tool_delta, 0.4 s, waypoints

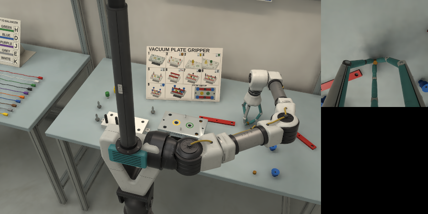R 430 1231 1188, 0 100 0, 37 0 -93, 11, tips 0 -10 199, 12 7 199, -11 6 200. Base. Camera 1246, -2 68 73, 100 2 0

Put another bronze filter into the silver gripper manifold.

R487494479500500500489t500509497i488494496m512493495
